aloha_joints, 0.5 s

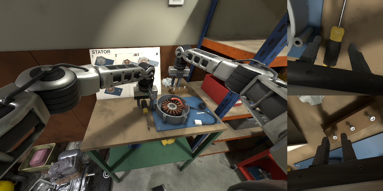R joints 83 39 -78 53 -99 93 -150, 578 -349 67, 0 -1 -100, -29 -96 0, 24. L joints 92 -16 -107 49 -77 79 56, 476 -119 33, 0 1 -100, 12 99 1, 56. Torso joints 377. Base. Head -14 40. Camera 122 -21 419, 74 -19 -65, -25 -97 0
[1.612, -0.274, -1.868, 0.859, -1.338, 1.370, 0.985, 0.51, 1.451, 0.680, -1.368, 0.924, -1.728, 1.615, -2.613, 0.22, 0.377, 0.000, 0.000, 0.000, -0.250, 0.701]

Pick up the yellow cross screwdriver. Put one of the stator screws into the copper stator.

[1.580, -0.275, -1.887, 0.858, -1.358, 1.335, 0.988, 0.18, 1.427, 0.676, -1.372, 0.914, -1.731, 1.587, -2.613, 0.04, 0.377, 0.000, 0.000, 0.000, -0.249, 0.701]
